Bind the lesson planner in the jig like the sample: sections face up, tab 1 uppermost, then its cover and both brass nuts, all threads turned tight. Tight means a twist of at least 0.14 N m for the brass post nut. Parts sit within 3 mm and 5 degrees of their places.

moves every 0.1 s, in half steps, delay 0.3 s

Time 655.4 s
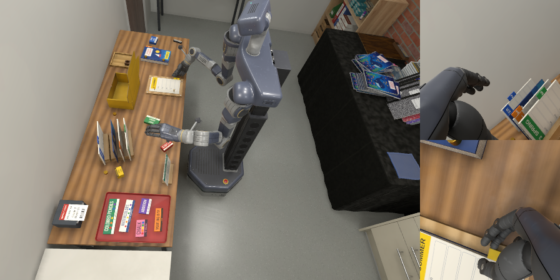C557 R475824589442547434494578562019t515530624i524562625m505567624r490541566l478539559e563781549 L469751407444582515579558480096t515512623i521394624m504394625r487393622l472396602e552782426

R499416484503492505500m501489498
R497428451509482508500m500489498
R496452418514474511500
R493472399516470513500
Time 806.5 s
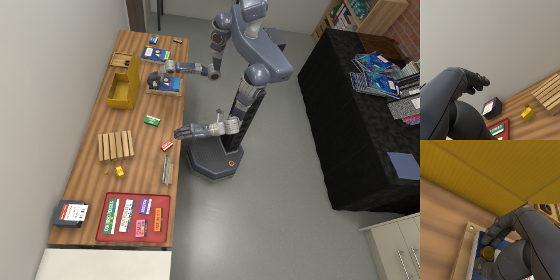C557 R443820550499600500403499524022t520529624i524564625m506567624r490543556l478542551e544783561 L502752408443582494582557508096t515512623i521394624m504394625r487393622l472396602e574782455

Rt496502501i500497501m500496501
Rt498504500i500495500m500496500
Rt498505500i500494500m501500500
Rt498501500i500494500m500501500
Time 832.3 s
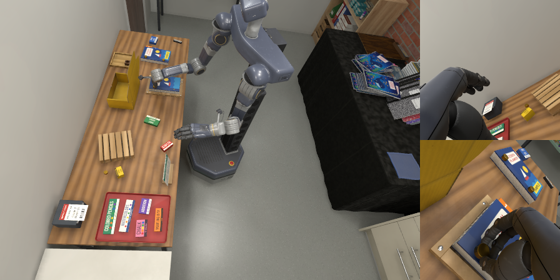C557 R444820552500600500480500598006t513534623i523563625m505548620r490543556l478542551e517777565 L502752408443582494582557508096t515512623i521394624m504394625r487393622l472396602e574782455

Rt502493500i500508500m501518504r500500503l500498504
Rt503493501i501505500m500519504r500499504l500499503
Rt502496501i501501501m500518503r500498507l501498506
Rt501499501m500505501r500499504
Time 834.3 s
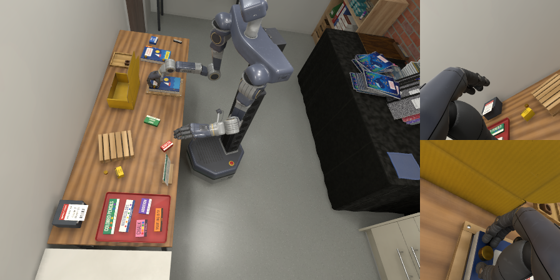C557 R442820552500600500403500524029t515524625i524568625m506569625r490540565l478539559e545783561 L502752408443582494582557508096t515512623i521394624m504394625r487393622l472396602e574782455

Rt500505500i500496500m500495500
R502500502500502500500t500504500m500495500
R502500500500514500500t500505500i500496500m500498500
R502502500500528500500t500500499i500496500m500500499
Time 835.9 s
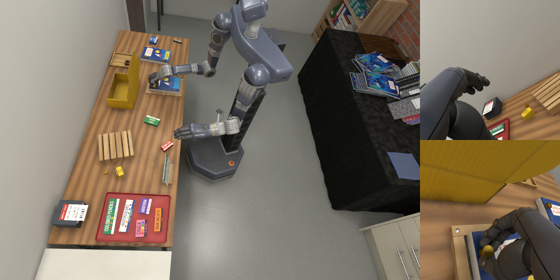C557 R442820552500600500426500567011t514535624i525560625m505562625r490540560l479540555e535782566 L502752408443582494582557508096t515512623i521394624m504394625r487393622l472396602e574782455

hold
Rt509529487
Rt510529487r499501499l500501499
R505498505500504500500
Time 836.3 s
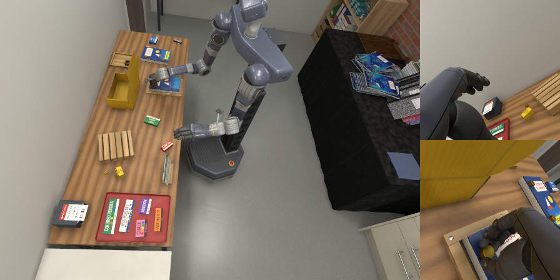C557 R442820551499600500446500584010t510535624i524558624m504562625r490541558l479540552e526780567 L502752407443582494582557508096t515512623i521394624m504394625r487393622l472396602e574782455

R505498505500522498500
R505500505500540498500t511529487r500502499
R505498505500548500500
R506498503500548500500
R506498503500532498500
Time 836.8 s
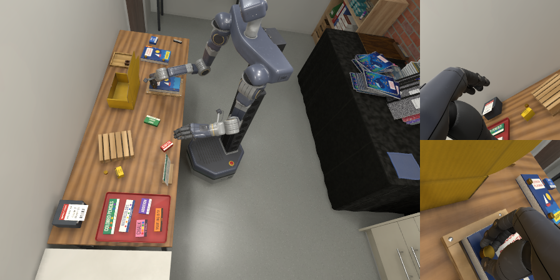C557 R442820551499600500451499587011t510535624i524558624m504562625r490542557l478542551e524779567 L502752408443582494582557508096t515512623i521394624m504394625r487393622l472396602e574782455

hold
hold
R507498503498512500500t513529487i497488495m501483492
R507500503498520500500
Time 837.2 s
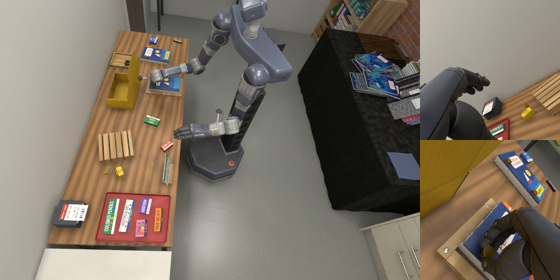C557 R442820551499600501479499598011t510534624i524558624m504562625r490543556l478542551e516777565 L502752408443582494582557508096t515512623i521394624m504394625r487393622l472396602e574782455

hold
R507500503500506498500t511530487m500484493
Rt501528487i498491496
R507498503
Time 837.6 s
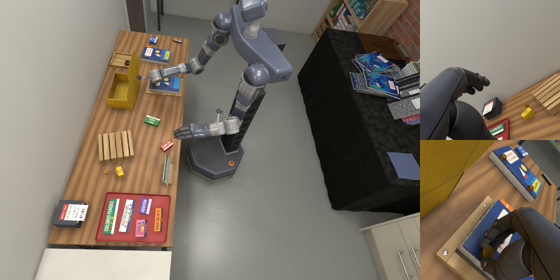C557 R442820551499600500486500599011t513534624i524558624m506563625r490543556l478542551e514776564 L502752408443582494582557508096t515512623i521394624m504394625r487393622l472396602e574782455

Rt499521492i498493497m499489496
Rt499507498i499498499m500496499
Rt500499500i500501500m500501500
Rt499496500i500503500m500502500
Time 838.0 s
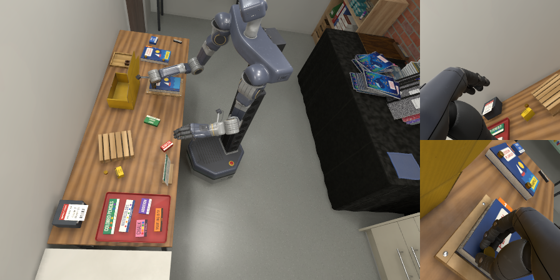C557 R442820551500600500489500599008t522535624i524556624m507562625r490543556l478542551e513776563 L502752408443582494582557508096t515512623i521394624m504394625r487393622l472396602e574782455

Rt498496500i500504500m500504500
Rt498496500i500504500m500505500
Rt494489500i500512501m500509500r500498503l500498504
Rt492489500m500506500l500499503
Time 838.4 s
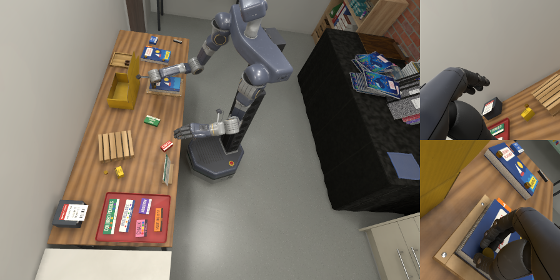C557 R442820552500600500489499599013t524533624i524558624m506563625r490543556l478542551e513776564 L502751408443582494582557508096t515512623i521394624m504394625r487393622l472396602e574782455

Rt493491500i500508501r500498507l501498506
Rt496498500r500500504l501499504
R502494500t499501500r500499503l500500503
R502474502r500500502l500500502
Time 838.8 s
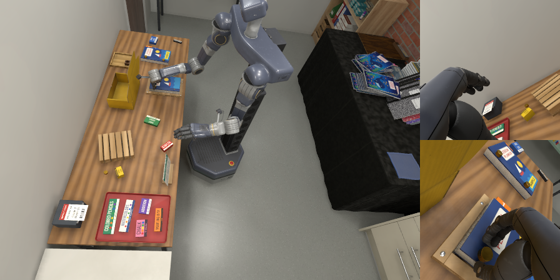C557 R442820552500600500489500599033t517522624i524569625m506571625r490541559l478540554e514776564 L502752408443582494582557508096t515512623i521394624m504394625r487393622l472396602e574782455

R503456505499498504500r500500502
R508456510500490518500r500500502e531510516
R515468515502480531500r500500502l501500501
R519472520502476541500
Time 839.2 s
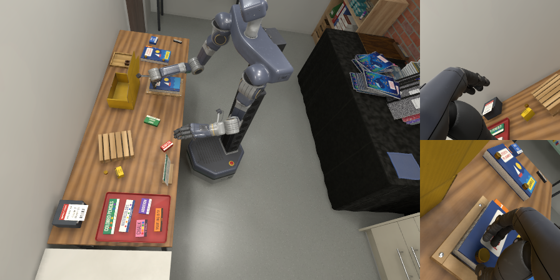C557 R442816552499600500489500599034t515522624i524571625m506571625r490541563l478539558e513776564 L502752408443582494582557508096t515512623i521394624m504394625r487393622l472396602e574782455

R520470520505478546500
R517470516506482544500
R512472511505488538500
R509478508505492527500
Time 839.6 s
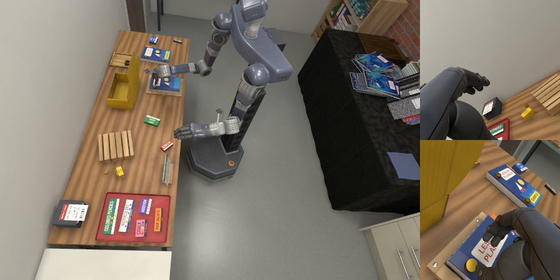C557 R444809556475597500475494597034t515522624i524571625m506571625r490541565l479539559e528780566 L502752408443582494582557508096t515512623i521394624m504394625r487393622l472396602e574782455

R507486505504496519500
R505494505502498511500
hold
hold
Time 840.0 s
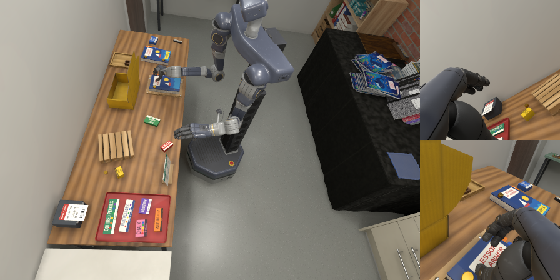C557 R446803558452588500470483594034t515522624i524571625m506571625r490541565l479539559e550782559 L502752408443582494582557508096t515512623i521394624m504394625r487393622l472396602e574782455

hold
B501502502
B505508508
B512516516
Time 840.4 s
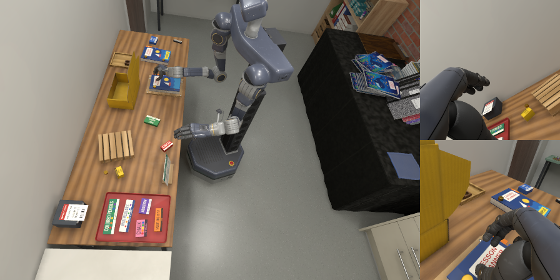C557 R446803558450586501470482594034t515522624i524571625m506571625r490541565l479539559e554782557 L502752408443582494582557508096t515512623i521394624m504394625r487393622l472396602e574782455

B518525525
B522534533
B526541540
B530546545
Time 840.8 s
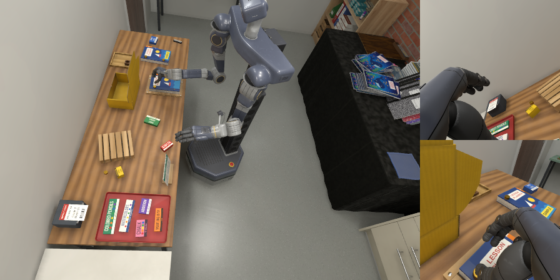C557 R443803549450586498467482593034t515522624i524571625m506571625r490541565l479539559e551782552 L504751401443582492581557510096t515512623i521394624m504394625r487393622l472396602e574782451

B533550549
B535554552
B536556554
B536556555
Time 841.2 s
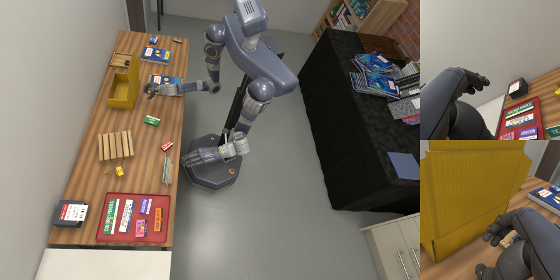C557 R436803509450587492455482588034t515522624i524571625m506571625r490541565l479539559e543782529 L515752369445582485579557521096t515512623i521394624m504394625r487393622l472396602e577782431

B535555554
B533553552
B531549547
B528543542
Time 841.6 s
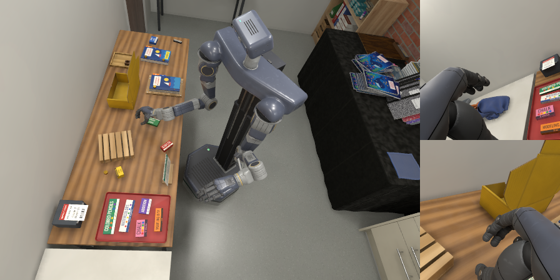C557 R433803457452587485441482579034t515522624i524571625m506571625r490541565l479539559e536782494 L534752332448582476575557534096t515512623i521394624m504394625r487393622l472396602e585782403

B524536536
B519528529
B514520521
R499500506 B508512512
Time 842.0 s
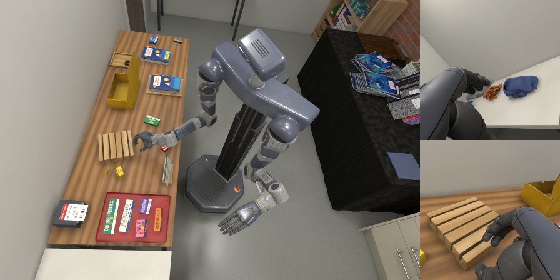C557 R438803412455587478431481570034t515522624i524571625m506571625r490541565l479539559e534782463 L556752303452582469569557544096t515512623i521394624m504394625r487393622l472396602e597782380

hold
hold
hold
hold
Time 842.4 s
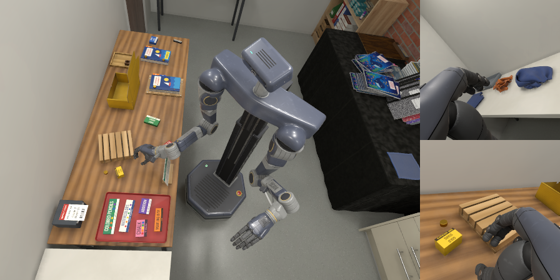C557 R441803396456587476427482566034t515522624i524571625m506571625r490541565l479539559e535782449 L565752293453582467567557548096t515512623i521394624m504394625r487393622l472396602e603782371

hold
hold
hold
hold
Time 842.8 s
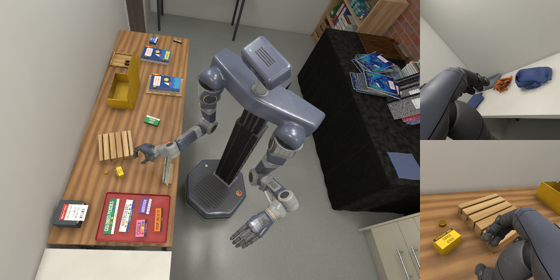C557 R441803397456586476427482566034t515522624i524571625m506571625r490541565l479539559e535782449 L564751294453582467567557547096t515512623i521394624m504394625r487393622l472396602e603782371

hold
hold
R492502498504492499500
R480506496509484498500
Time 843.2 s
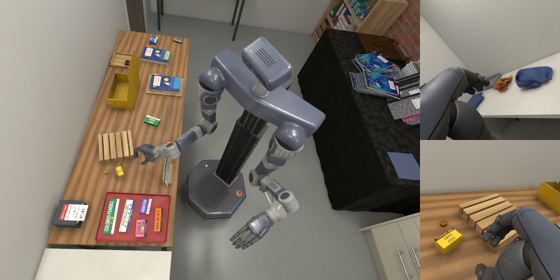C557 R441803396456587476427482566034t515522624i524571625m506571625r490541565l479539559e535782449 L564752294453582467567557547096t515512623i521394624m504394625r487393622l472396602e603782370

R466510495513476498500
R454514493519468498500
R443518489524458494500
R431522487528450493500
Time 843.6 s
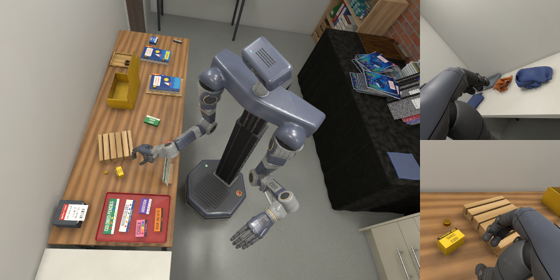C557 R438804396459588476422480559034t515522624i524571625m506571625r490541565l479539559e534782449 L564752294453582467567557547096t515512623i521394624m504394625r487393622l472396602e603782370

R420524482530438492500
R410526480531430490500
R404522481527426487500e382480512
R405518484523428484500e366464521
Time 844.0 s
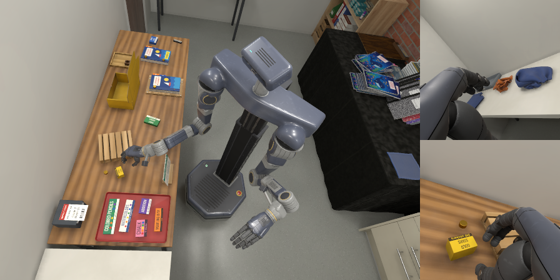C557 R425809393470594482406475525034t515522624i524571625m506571625r490541565l479539559e526782448 L564752294453582467567557547096t515512623i521394624m504394625r487393622l472396602e603782370

R415512487519436485500
R429510490515444487500
R445506491512454488500
R457504492510464490500
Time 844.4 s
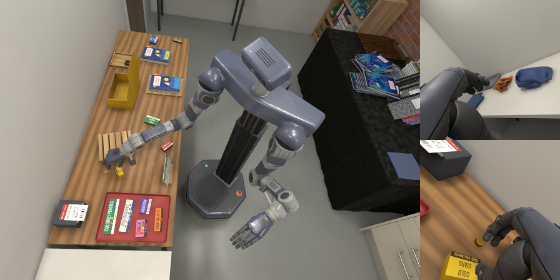C557 R405814389488599491406486470034t515522624i524571625m506571625r490541565l479539559e501778450 L564752294453582467567557547096t515512623i521394624m504394625r487393622l472396602e603782370

R471502494505474493500
R480500496503482496500
R490500498502492498500
hold
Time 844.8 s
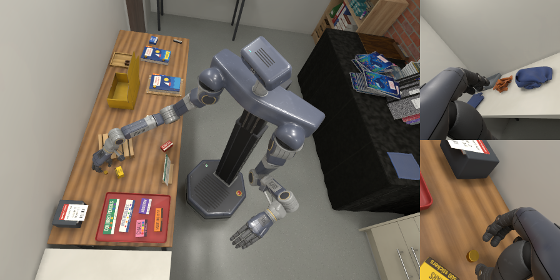C557 R393816387499600499419498441034t515522624i524571625m506571625r490541565l479539559e480766450 L564751294453582467567557547096t515512623i521394624m504394625r487393622l472396602e603782370

R504498503500500500500
hold
hold
hold
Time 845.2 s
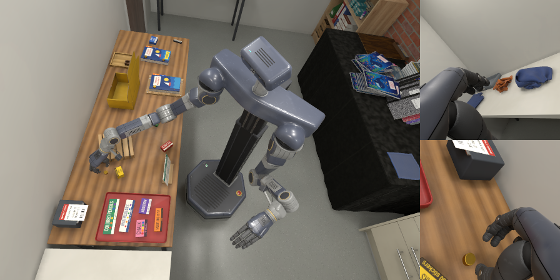C557 R391816387500600500423500437034t515522624i524571625m506571625r490541565l479539559e475762448 L564751294453582467567557547096t515512623i521394624m504394625r487393622l472396602e603782370

hold
hold
R504496499
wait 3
R502516502
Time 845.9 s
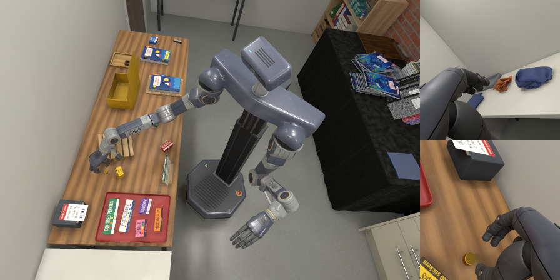C557 R392816387500600500423500437034t515522624i524571625m506571625r490541565l479539559e475763448 L564751294453582467567557547096t515512623i521394624m504394625r487393622l472396602e603782370

R502534502
R504540501
R504536501
R502530500
R502524500
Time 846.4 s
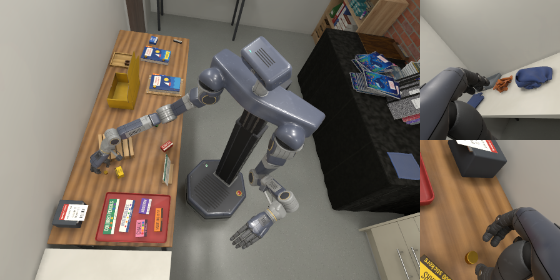C557 R392820387500600500423500437034t515522624i524571625m506571625r490541565l479539559e476763448 L564751294453582467567557547096t515512623i521394624m504394625r487393622l472396602e603782370

R502520500
R502518500
hold
hold
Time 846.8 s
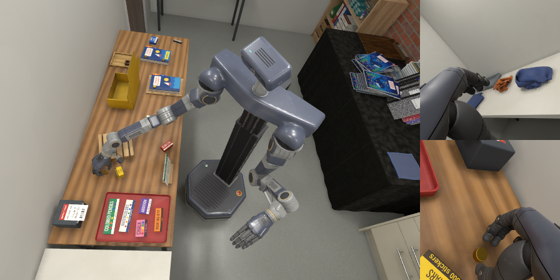C557 R392827387500600500423500437034t515522624i524571625m506571625r490541565l479539559e476763446 L564751294453582467567557547096t515512623i521394624m504394625r487393622l472396602e603782370

hold
Rt500508500i500493500m500493500
Rt500511500i500490500m500489500
Rt500511500i500490500
Rt500503500i500499500m500499500
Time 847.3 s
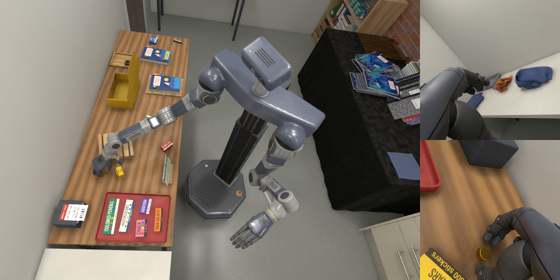C557 R392829387500600500423500437031t515523624i524570625m506570625r490541565l479539559e476763445 L564752294453582467567557547096t515512623i521394624m504394625r487393622l472396602e603782370

Rt501507498i499498499m500499499r500500498l500500498
Rt501512496i499495498m500497498r500500497
R502500500l501500497
Rt501511497i499492498m500494498r500500497
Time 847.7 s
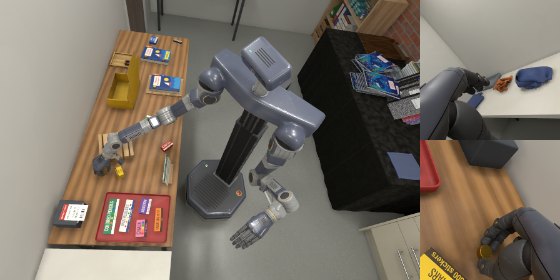C557 R392829387500600500423500437017t515531624i524563625m506562625r490541565l479539559e476763445 L564751294453582467567557547096t515512623i521394624m504394625r487393622l472396602e603782370

Rt501510497r500500497l501500498
Rt501505498i499494498m500497499l500500498
Rr500500497l500500498
R504486503i499495499l500500498
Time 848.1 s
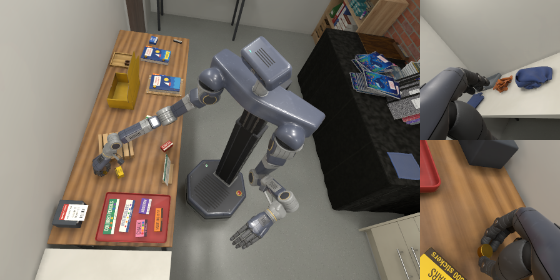C557 R392829387500600500423500437014t515533623i524563625m507561624r490541562l479539556e476763445 L564751294453582467567557547096t515512623i521394624m504394625r487393622l472396602e603782370

R502464502t501507498r500501497l500501498
R510450500500492502500e500500520
R525454497499478504500
R542466496498466508500r499501498l500501498
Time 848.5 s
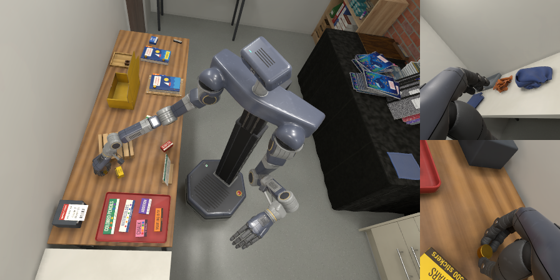C557 R392828387500600500423500437014t515532623i524562625m507561624r490541559l479539554e476764445 L564752294453582467567557547096t515512623i521394624m504394625r487393622l472396602e603782370

R554474494498454510500t501508498i499495498
R567478493498442512500
R577478493499434514500t502510498i499494498m499497499r500501499l500501500
R587478492499426516500t502511497i499493498m499496499r500501500
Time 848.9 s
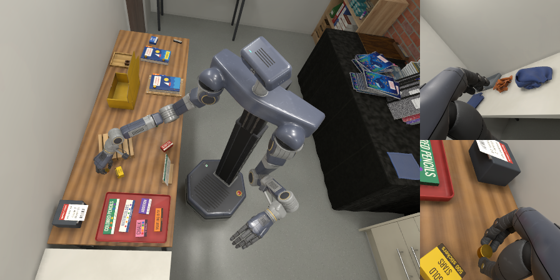C557 R398819387496600499436497423014t515532623i524562625m507561624r490542557l479541552e479765451 L564751294453582467567557547096t515512623i521394624m504394625r487393622l472396602e603782370

R593476492499418518500e522508525
R593476492500418518500t502511497i499492498e516504521
R587480492500424520500e513506515
R579486493500432520500e514506511
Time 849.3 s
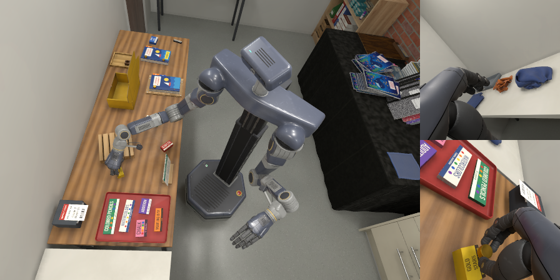C557 R414815385485599494483492402014t515533623i524562625m506560624r490543556l478542551e486770456 L564751294453582467567557547096t515512623i521394624m504394625r487393622l472396602e603782370

R568488495500442518500e511504508
R556490495501452516500
R545492497501460515500
R535494497502470511500t501509498i498493498m500497499
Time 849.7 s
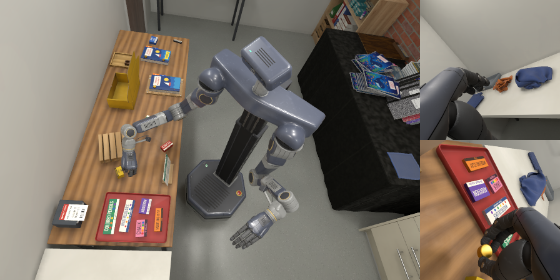C557 R432811382475596484538495408013t515533624i524562625m506560624r490543556l478542551e490772460 L564751294453582467567557547096t515512623i521394624m504394625r487393622l472396602e603782370

R525496499501480506500t501507498i498494498m500498499
R514498501499488504500
R506498501i499494498
hold
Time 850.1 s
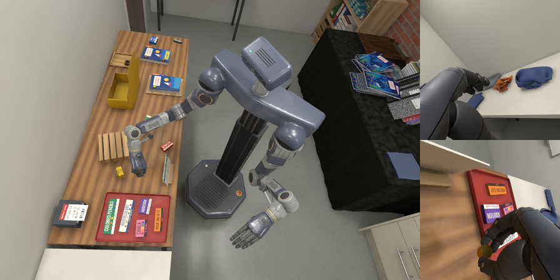C557 R441809381471593478562501421014t515533624i524562625m506560624r490543556l478542551e492772461 L564752294453582467567557547096t515512623i521394624m504394625r487393622l472396602e603782370

hold
hold
B499499495
B499496487
R502498502 B498493477
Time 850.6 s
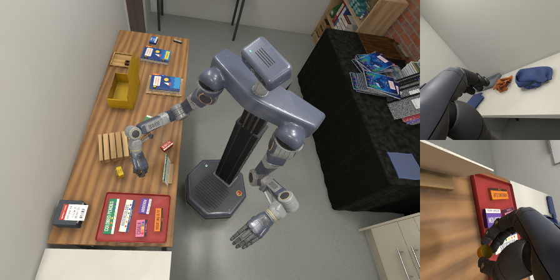C557 R442809381470593477564501423014t515532624i524562625m506560624r490543556l478542551e493773461 L564752294453582467567557547096t515512623i521394624m504394625r487393622l472396602e603782370

B496491468
B495489459
B494486451
B493484444
